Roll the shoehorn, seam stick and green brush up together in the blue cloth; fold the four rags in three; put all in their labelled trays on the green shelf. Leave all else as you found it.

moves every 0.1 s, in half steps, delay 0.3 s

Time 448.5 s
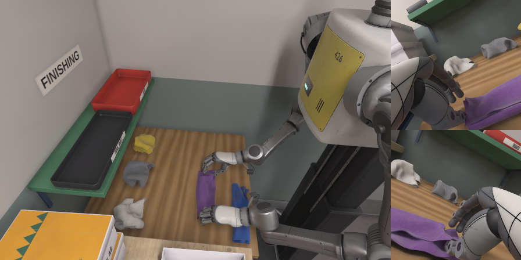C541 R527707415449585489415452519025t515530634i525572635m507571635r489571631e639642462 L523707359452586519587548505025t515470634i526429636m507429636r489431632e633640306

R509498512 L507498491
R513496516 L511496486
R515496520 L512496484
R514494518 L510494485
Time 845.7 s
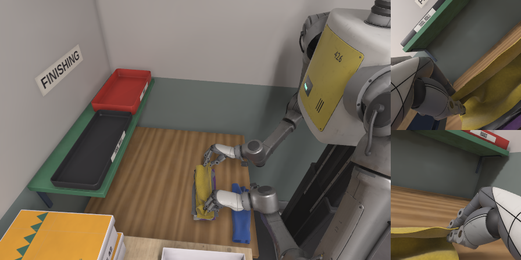C541 R524697419445583487424458550000t518546635i525556636m506550633r489551631e635642467 L522697364445583494583554485000t517457636i518443636m507452568r489454560e574633283

Rt502520492 L506494499t502479492i503520492
Rt502520492 L504496501t501488495i502510496m500501504r500501503
Rt502520492 Lt499503498i498496499m500501506r500502508
Rt502520492 Lt498511499i496488499m500502509r500501508
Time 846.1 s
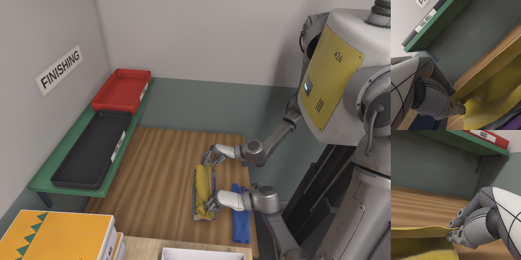C541 R524697419445583487424458550000t518546635i525556636m506550633r489551631e635642467 L523697363445583494583554485000t517457636i518443636m507452568r489454560e574633283

Rt502520492 Lt498513499i497487499m500501508r500501506
Rt502520492 Lt498510500m500500505r500501504
R503498500t502520492 Lt499503500i499497500r500501503
Rt502520492 L503498500m500499501
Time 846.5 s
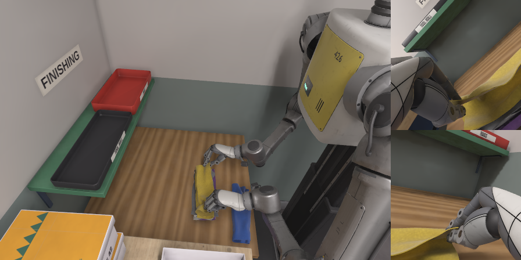C541 R524697419445583487424458550000t518546635i525556636m506550633r489551631e635642467 L523696363445583494583554485002t516463634i517436635m507454576r489456568e575633283

Rt502520492
Rt502520492
Rt502520492 L502498501
Rt502520492 L502496501
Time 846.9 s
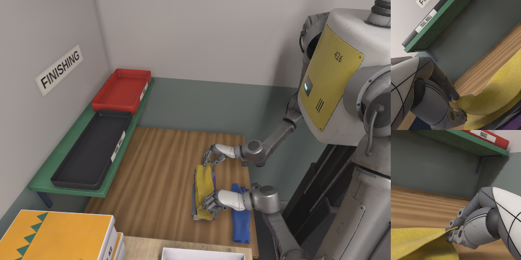C541 R524697419445583487424458550000t518546635i525556636m506550633r489551631e635642467 L523696363445583494583554485011t515469634i516430635m507453580r489457571e575633282

Rt502520492
Rt502520492
Rt502520492 L501498498t500501500i500499500
Rt502520492 L504498495
Rt502520492 L505498494
Rt502520492 L507498488
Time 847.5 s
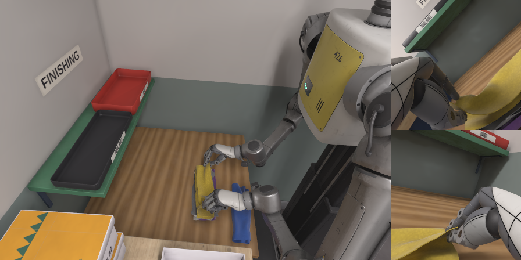C541 R524697419445583487424458550000t518546635i525556636m506550633r489551631e635642467 L523696363445583494583554485011t515469634i516430635m507453580r489457571e575633282

Rt502520492 L508498483
Rt502520492 L509498482
Rt502520492 L512498481t500503500i500497500e500492484
Rt502520492 L513496480
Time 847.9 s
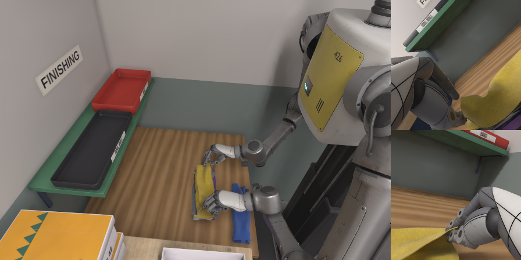C541 R524697419445583487424458550000t518546635i525556636m506550633r489551631e635642467 L524696362445583494583554485013t515470634i516429635m507453580r489457571e575633281

Rt502520492 L512492479
Rt502520492 L516490477
Rt502520492 L517488478
Rt502520492 L516488480
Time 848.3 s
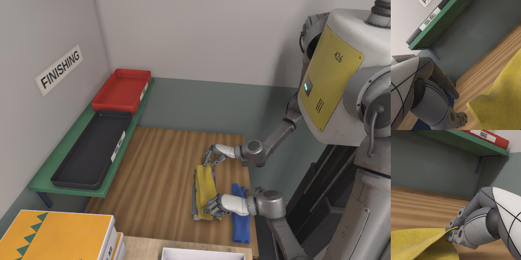C541 R524697419445583487424458550000t518546635i525556636m506550633r489551631e635643467 L526695358445583494583554485016t515472634i517427635m507453580r489457571e576631278

Rt502520492 L512486484501500498500
Rt502520492 L509482489505498497500
Rt502520492 L507478491508498493500
Rt502520492 L506474492512498491500e497480478
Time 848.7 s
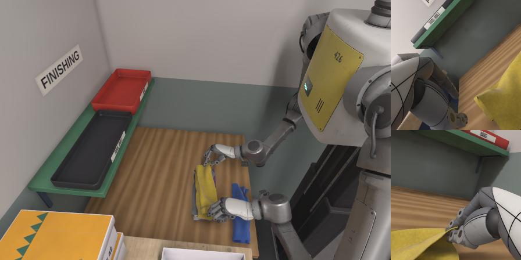C541 R524697419445583487424458550000t518546635i525556636m506550633r489551631e635643467 L529693353445583494583554485017t515472634i516426635m507453580r489457571e578628273

Rt502520492 L505470494512498491500e495478478
Rt502520492 L502468497512498491500e496480479
Rt502520492 L502472497509498492500e499484482
Rt502520492 L503482500
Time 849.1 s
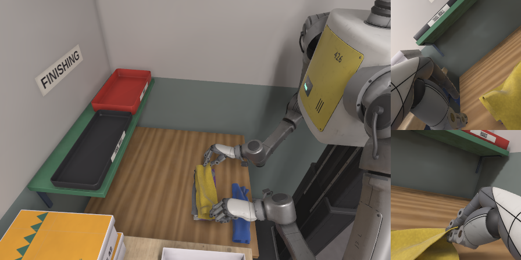C541 R524697419445583487424458550000t518546635i525556636m506550633r489551631e635642467 L530689351449586498586551489017t515472634i516426635m507453580r489457571e578625269

Rt502520492
Rt502520492
Rt502520492
Rt502520492 L500500503t500502500i500498500
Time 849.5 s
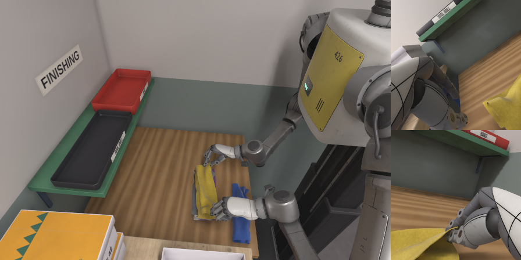C541 R524697419445583487424458550000t518546635i525556636m506550633r489551631e635642467 L531684350454589503588546493017t515472634i516426635m507453580r489457571e578622265

Rt502520492 L494500511501500496500t499506500i500494500
Rt502520492 L488498519501498493500t499509500i500491500
Rt502520492 L487498523500498490500t498510500i499489500
Rt502520492 L490500523500498490500t498511500i499489500
Rt502520492 L490502523500498490500t498511500i500490500
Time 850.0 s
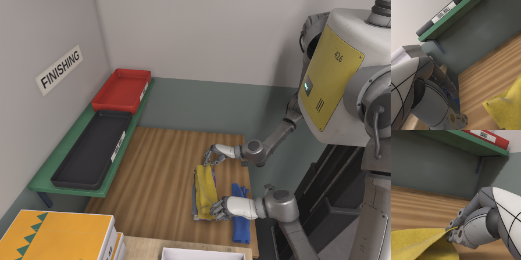C541 R524697419445583487424458550000t518546635i525556636m506550633r489551631e635642467 L530684351454589503588546493018t515473634i517425635m507453580r489457571e577622266

Rt502520492 L488502521499498492500
Rt502520492 L488504521499498492500
Rt502520492 L490504520500498490500
Rt502520492 L491506518500496490500i500499500e482508516
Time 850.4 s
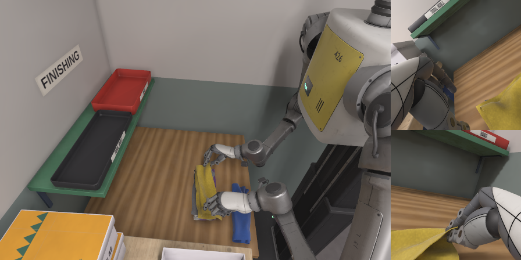C541 R524697419445583487424458550000t518546635i525556636m506550633r489551631e635642467 L527685355461592503592539495041t512488634i516410635m507453580r489457571e575624269

Rt502520492 L491506518502498491500
Rt502520492 L490506520502498491500
Rt502520492 L490508520499498492500
Rt502520492 L491514518
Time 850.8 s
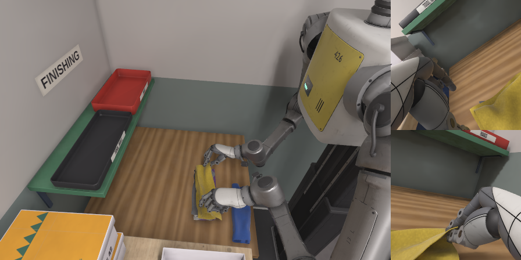C541 R524697419445583487424458550000t518546635i525556636m506550633r489551631e635642467 L525686359468595502594533497046t512492634i516407635m507453580r489457571e573626273

Rt502520492 L491520521
Rt502520492 L492526519
Rt502520492 L494528518
Rt502520492 L493528512
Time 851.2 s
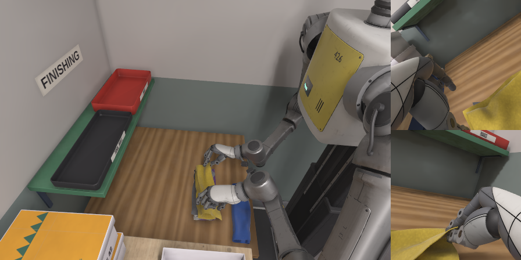C541 R524697419445583487424458550000t518546635i525556636m506550633r489551631e635642467 L523689363473596502596527498046t512492634i516406635m507453580r489457571e570628277

Rt502520492 L494526511e493506515
Rt502520492 L498522506e491502511
Rt502520492 L498518503
Rt502520492 L499516502
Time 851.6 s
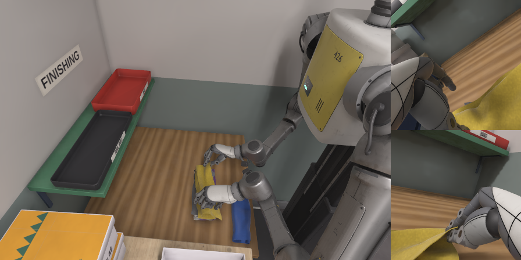C541 R524697419445583487424458550000t518546635i525556636m506550633r489551631e635642467 L521694367473596502596527498046t512492634i516406635m507453580r489457571e570631281

Rt502520492 L499514502
Rt502520492 L499510502
Rt502520492 L497504500
Rt502520492 L494502501
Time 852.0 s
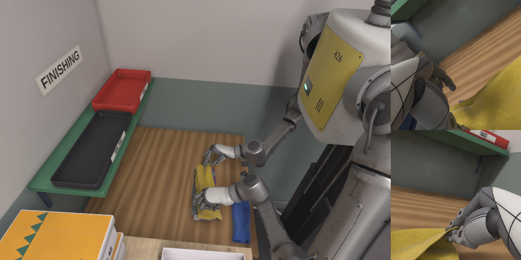C541 R524697419445583487424458550000t518546635i525556636m506550633r489551631e635642467 L520699368473596502596528498046t512492634i516406635m507453580r489457571e569632283

Rt502520492 L490500503
Rt502520492 L488498503
Rt502520492 L486496502
Rt502520492 L487496500
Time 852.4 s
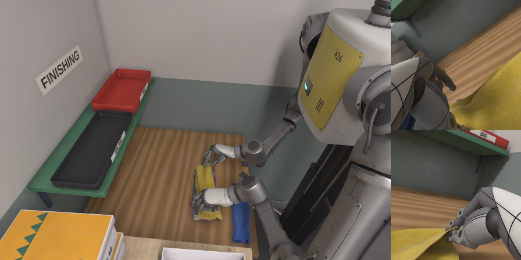C541 R524697419445583487424458550000t518546635i525556636m506550633r489551631e635642467 L519701368472596502596528498046t512492634i516406635m507453580r489457571e569632284

Rt502520492 L488498499
Rt502520492 L488498499
Rt502520492 L490496500
Rt502520492
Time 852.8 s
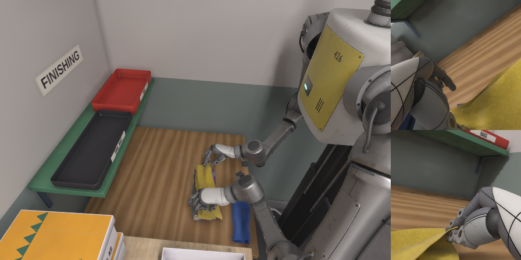C541 R524697419445583487424458550000t518546635i525556636m506550633r489551631e635642467 L516701368473596502596527498046t512492634i516406635m507453580r489457571e567632285

Rt502520492
Rt502520492
Rt502520492
Rt502519493i497487495r500501500
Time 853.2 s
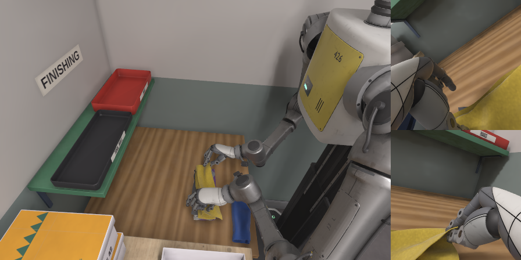C541 R524697419445583487424458550000t518546635i525556636m506550633r489551631e635642467 L513701368473596502596527498046t512492634i516406635m507453580r489457571e566631285

R502496501t501509496i499494498m501505501r500506501 L502492501
Rt499495498i500508500m501510501r500509500 L500486500
R502496501t498488499i499507498m501516502r500512500 L500482500e491494495
R503496500t498486499i499512498m500511501r500509499 L503482500
R503494500t498490500m500509501r500509500 L503482500
Rt499496501i500505501 L504482501
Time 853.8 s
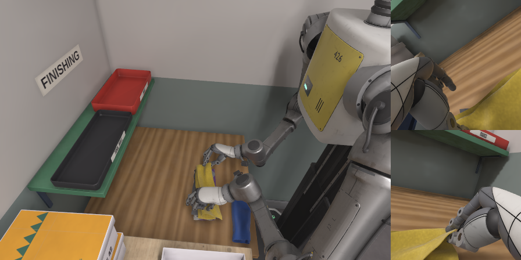C541 R524696419445583487424458550000t517544634i525559637m507557634r489558631e635642467 L513699368473596502596527498046t512492634i516406635m507453580r489457571e566631284

R502496501t500500501 L506480499500502497500
R500498503t500500501i500501500m500502500r500502500 L509476495
R501498508498504499500i500501500 L516474490498502496500
R503498512495506496500 L523474487499504494500
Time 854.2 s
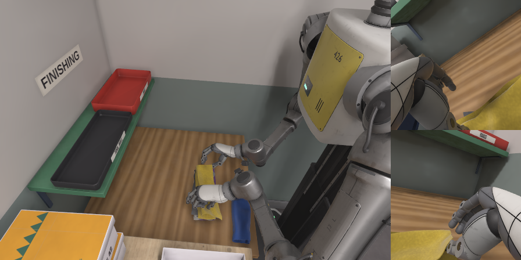C541 R524696419445583487424458550021t515532634i525569635m507568635r489568631e635642467 L514696368473596502596527498046t512492634i516406635m507453580r489457571e565630283

R505496517494506495500t500500499 L526474487499504494500e499484476
R505496522495506493500 L525476484498504496500
R507498521497506495500 L524480486498504496500
R508496516497504495500t500498500i500502500m500502500r500502500 L526484487498504496500t500503499i500496500
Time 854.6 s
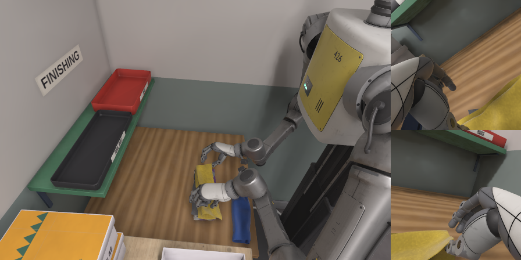C541 R524696421446583486425460553022t515532635i525570635m507570635r489570631e636642466 L517690366476597502597524495046t512492634i516406635m507453580r489457571e566628279

R508490509t499496500i500504500m500504500r500504500 L523488490498504496500t499507499i500493500
R509484505500502500500i500503500 L520490490498504496500t499509500i500491500
R512478501e511496506 L520492490
R513474500501500498500t500498500i500501500m500502500r500502500 L520492490500502497500
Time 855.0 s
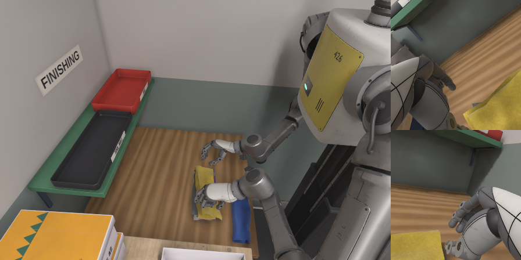C541 R525695425450585486425465556024t515531634i525571635m507571635r489571631e638641467 L522686363479598502597521492049t511494634i516404635m507453580r489457571e567625275

R514474496504496495500t499495500i500505500m500505500r500505500 L522494492499504494500
R513474493508492493500t499492500i500508500m500508500r500508500 L519494492499504494500
R513474487509492492500t498490500i500510500m500510500r500510500 L519494492498504496500e497490488
R511472483509492492500t498490500i500510500m500510500r500510500 L518494494500504497500
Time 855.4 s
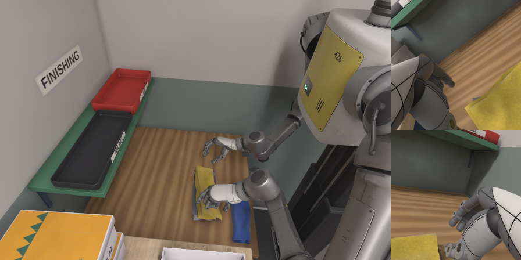C541 R527690425450586486425465556031t515527634i525574636m507575635r489575631e641640468 L526685361482598502598518490061t510502634i516397635m507453580r489457571e568624272

R512472479509492492500t499493500i500507500r500507500 L518496494500504497500
R512474479509492492500 L518498494498504496500
R508484486
R504494495501498498500
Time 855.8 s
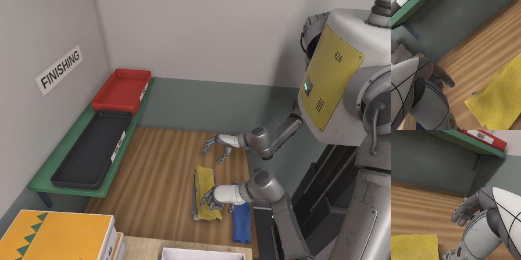C541 R530685422456589489420466549055t513516634i525586636m507587635r489587631e642640467 L530684359485599501598515487061t510502634i516397635m507453580r489457571e569622269

hold
hold
hold
hold
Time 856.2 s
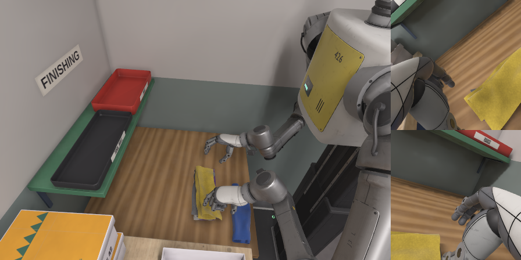C541 R531683420459591491417467546059t513514634i525588636m507588635r489589631e642640465 L532684358486599501598514485061t510502634i516397635m507453580r489457571e569621268

Li501499500m500501502
Lt500503500i503496500m499498516r500501508
Lt499506500i506494500m498483539r499495534
Lt499507499i507493499m499449549r498470554
Lt499505499m501446535r494438548
Lm502460512r499439523
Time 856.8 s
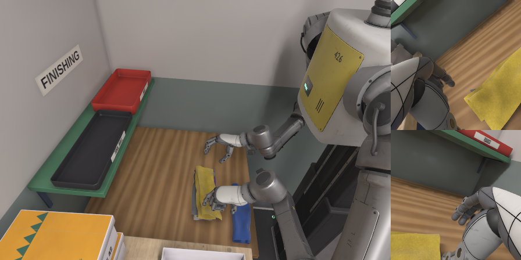C541 R531683420459591491417468546059t513514634i525588636m507588635r489589631e642640466 L531684358486599501598514485062t510502634i517395635m507453586r489457574e569621268

Li501499500m501479501r503462503
Lm500489500r503485498
hold
Rr500499500 Lt500497501i500502501m500501500r501500500
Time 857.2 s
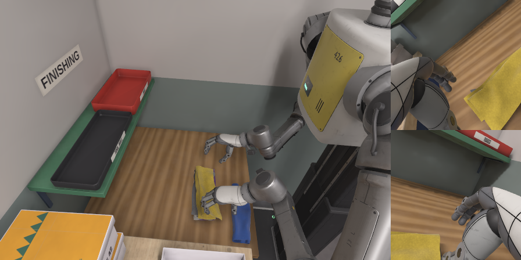C541 R531683420459591491417468546059t513514634i525588636m507588635r489589631e642640466 L531684358486599501598514485101t509510633i524388634m506398635r485402633e569621268

R509498482501496498500t499497500i500503500m500503500r500503500 L510498497501502498500t500495501i500504501m500501500r501503500
R519498456503490492500t499493500i500507500m500507500r500507500 L519498492504504498500t500498501i500502501r501500500
R524498440504486488500t499491500i500509500m500509500r500510500e495506481 L524500486504504498500t500499500i500501500r500502500
R527498437504484488500t498490500i500510500m500510500r500510500e491506483 L524500486502506497500t500494501i500503501m500503500
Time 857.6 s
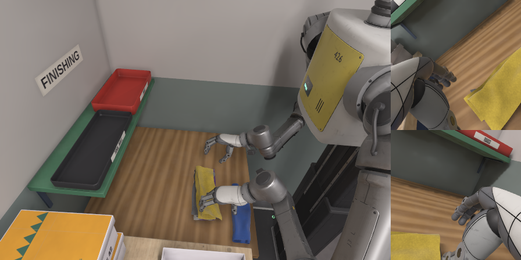C541 R531683420459591491417468546059t512513634i525588636m507588635r489589631e642640466 L531684358486599501598514485104t509510633i525388635m506388635r488388632e569621268

R526500441504484488500t498489500i500510500m500510500r500510500 L524500489504506495500t500499500i500501500m500502500r500501500
R525500446504484488500t498489500i500510500m500511500r500510500 L523502490504506495500t500496500i500502500r500501500
R527500447503484487500 L525502491505506497500t500503499i500499499
R527500450503484487500 L526502493505506497500e504484482
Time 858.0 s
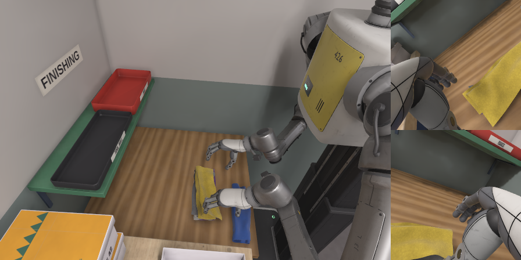C541 R535683411465593490412471539075t511506634i525597636m507597635r489597631e642641462 L535684357488599503598513483100t509506634i525391636m506389635r489390632e571619264

R526502454504484488500 L525502494504506495500
R526502457503484490500 L524502496504506495500
R525504461503484490500e492502491 L525504497t500501500
R526506464502484491500e491502498 L526504500502502497500
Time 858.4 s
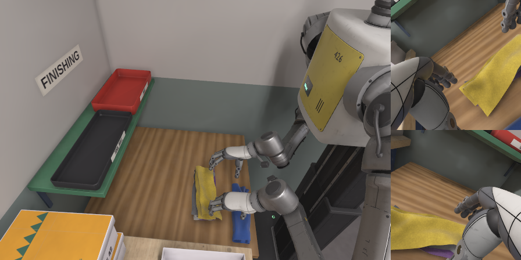C541 R541683397476596489406479526099t509493634i525608636m507609635r489609631e641642457 L541685354491599507597510478097t510505634i525392635m506391635r489391632e573616260

R527510465501484493500 L524508501502502497500
R528512468499482492500 L526512500502504497500
R528516468499482492500 L524516499
R525520471499482494500 L524518499501502498500
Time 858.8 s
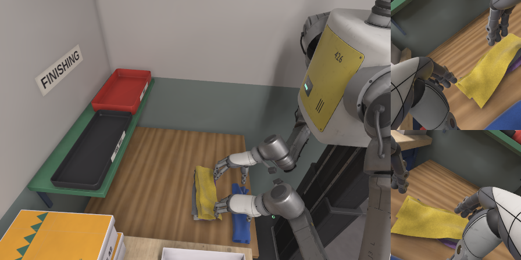C541 R546685388484598490402485515099t509493634i525608636m507609635r489609631e639643454 L545686353494599510597508476099t509507634i525391635m506391635r489391632e575614258

R527522473499484494500 L524520501502502497500
R527524475501484493500 L524522501501502496500
R527526478501482493500 L524524501
R525528481501482493500 L526524503501502498500e508506503
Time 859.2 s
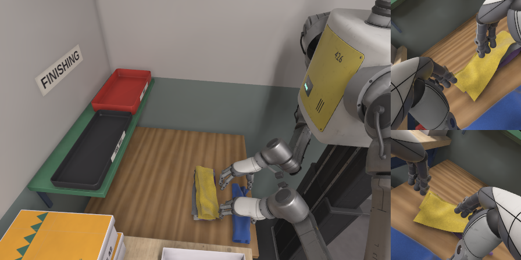C541 R552688381490599488400490502099t509493634i525608636m507609635r489609631e639643454 L550689353496599511596507474099t509507634i525391635m506391635r489391632e578614257

R519520489499488494500 L519516502
L509506502501502498500
hold
hold
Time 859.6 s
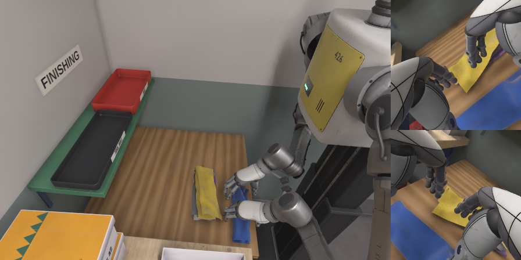C541 R557694376497599489401495490099t509493634i525608636m507609635r489609631e637644455 L555694353498599512596505473099t509507634i525391635m506391635r489391632e581616258

hold
R502500501
hold
L500500503
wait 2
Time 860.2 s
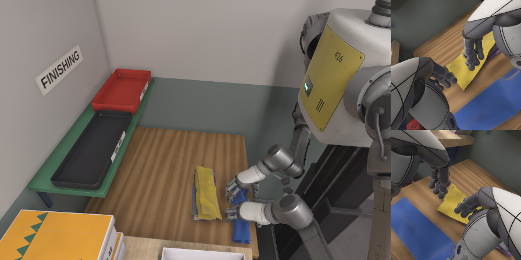C541 R558695376498599488401497487099t509493634i525608636m507609635r489609631e637644456 L556695353499599513596504472099t509507634i525391635m506391635r489391632e581615258

R504524501e493502505 L503522502
R506546502 L506546502500500497500
R506552502500500497500 L506552502
R504542501 L502542501
R503534502 L502532501
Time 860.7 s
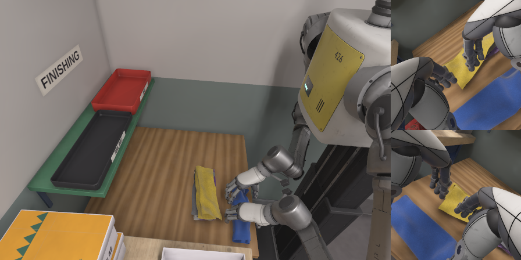C541 R559699375498599488401497487099t509493634i525608636m507609635r489609631e636644456 L556698353499599513596504472099t509507634i525391635m506391635r489391632e581616258

R503526502 L502526501e495508509
R503520502 L503520502
R500516503 L502516501
R500512503 L502510501
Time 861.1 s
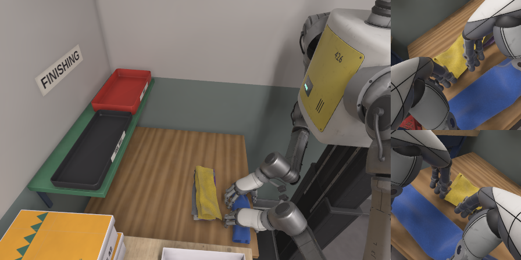C541 R559707376499599488401498488099t509493634i525608636m507609635r489609631e635644455 L557707353501599513596503472099t509507634i525391635m506391635r489391632e582619261

R502506501 L502506501
R502502501 L502502501
R502500501
hold
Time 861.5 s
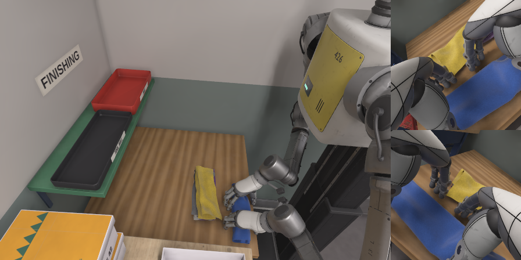C541 R559711376500599488401498488099t509493634i525608636m507609635r489609631e635644455 L557710353501599513596503472099t509507634i525391635m506391635r489391632e582621262

Ri500499500m500498500r500498500 Lt500498500i500503500m500502500r500501500
Rt501504500i500496500m500495500r500495500 Lt501495500i500506500m500505500r500504500
Rr500495500 Lt501495500i500506500m500505500r500504500
Ri500496500m500495500r500495500 Lt501495500i500505500m500505500r500504500
Rt500503500i500496500m500495500r500495500 Lt501495500i500506500m500505500r500504500
Rt501503500m500495500r500495500 Lt501495500i500506500m500505500r500504500
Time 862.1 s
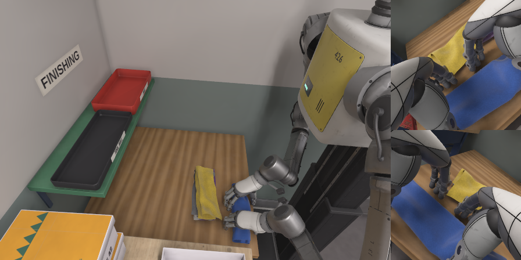C541 R559711376499599488401498488098t509493634i525607636m507608635r489608631e635644455 L557711353501599513596503472096t509505634i525394635m506392635r489392632e582621263

Rt501503500i500497500m500495500r500495500 Lt501495500i500506500m500505500r500504500
Rt501503500i500497500m500495500r500495500 Lt501495500i500506500m500505500r500505500
Rt501503500i500496500m500495500r500495500 Lt501495500i500506500m500505500r500505500
Rt501503500m500495500r500495500 Lt501495500i500506500m500505500r500505500
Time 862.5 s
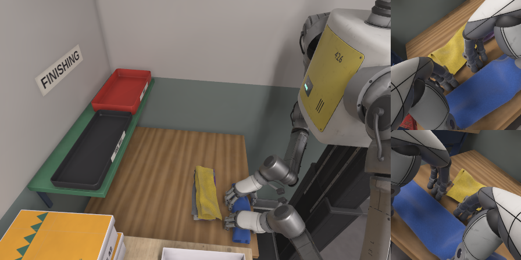C541 R559711376499599488401498488087t510499634i525601636m507601635r489601631e635644455 L557711353501599513596503472082t511498634i525402635m506399635r489398631e582621263

Rt501503500i500497500m500495500r500495500 Lt501495500i500505500m500505500r500505500
Rt501504500i500496500m500495500r500495500 Lt501495500i500505500m500505500r500505500
Rm500495500r500495500 Lt501495500i500505500m500505500r500505500
Rt501504500i500496500m500495500r500495500 Lt501495500m500505500r500505500
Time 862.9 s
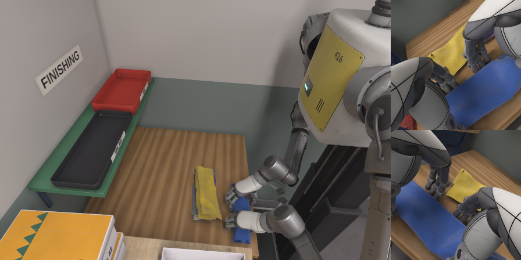C541 R559711376499599488401498488076t511503634i525597636m507594635r489593631e635644455 L557711353501599513596503472067t512491634i525410635m506406635r489404631e582621263

Rt501504500i500496500m500495500r500495500 Li500505500m500505500r500505500
Rt501505500m500495500r500495500 Li500501500m500505500r500505500
Ri500496500m500495500r500495500 Lt501495500m500505500r500505500
Rt500501500m500494500r500495500 Lt500499500m500505500r500505500
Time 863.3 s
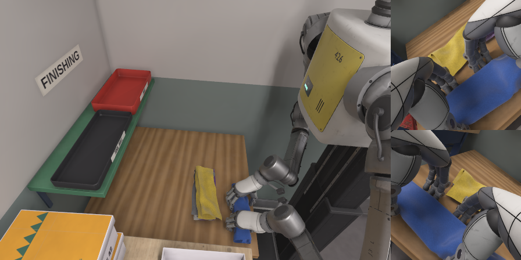C541 R559711376499599488401498488070t511505634i525593636m507589635r489587631e635644455 L557711353501599513596503472060t512489634i525412635m506413635r489411631e582621263

Ri500496500r500495500 Lm500505500r500505500
Rm500494499r500495500 Lm500506499r500505500
Ri500495499m500494499r500495500 Lt500495500i500501500m500501499r500502500
Rm500494499r500494500 Lt501490500i500504500m500502499
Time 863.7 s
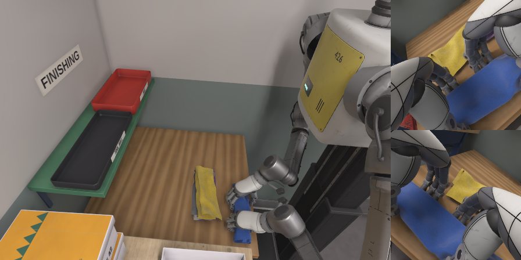C541 R559711376499599488401498488068t511505634i525591636m507587636r489582631e635644455 L557711353501599513596503472058t512489634i525412635m506416636r489417631e582621263

Rt500503500i500495500m500499500r500494500 Lt501486499i500506499m500503499
Ri500495500r500500499 Lt501486499i500506499m500505499
Lt501487499i499506500r500502500
Ri500495500r500502500 L500500503t501487499m500506499
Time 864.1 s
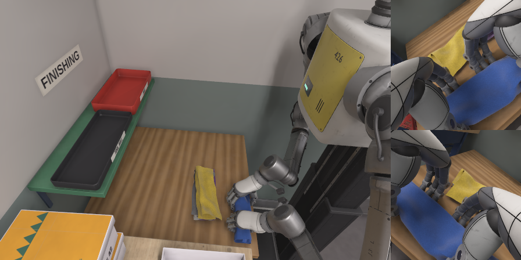C541 R559711376499599488401498488066t511503634i525587635m507584636r489578632e635644455 L557711353501599513596503472058t512489634i525413635m506418635r489421632e582621263

Lt501487499
Rt501504501i500499500m500499500r500501500 Lt501486499i500506499m500506499r500502499
Rt501509500i500497499m500498499 L502500501498500499500t501486499m500506499
Rt501514500i499495499m500497499 Lt501486499
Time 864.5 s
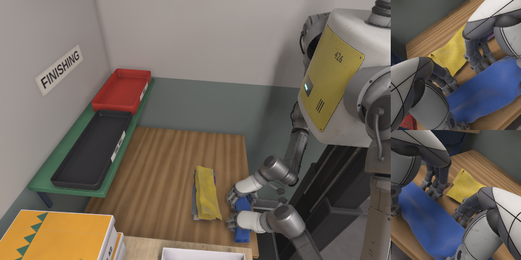C541 R559711376500599488401498488063t511504633i525585635m507583636r489577631e635644455 L557711353501599513596503472053t513486634i525416635m506417635r489421632e582621263

Rt501515499i499493499m500496499r500499500 Lt501487498i500506499m500506499
Rt501514500 Lt501486498
Rt501513499i500491499m500495499 Lt501486498
Rt501513499r500499500 Lt501485499
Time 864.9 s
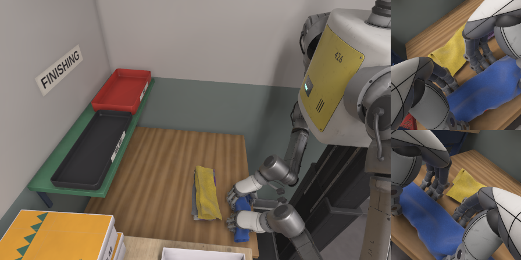C541 R559711376500599488401498488060t512508634i525586635m507581635r489578631e635644455 L557711353501599512596502472051t513485634i525417635m507419635r489422631e582621263

Rt501513499i500490499 Lt501485499
Rt501513499m500495499r500499500 Lt501485499
Rt501513499 Lt501485499
Rt501513499 Lt501484498
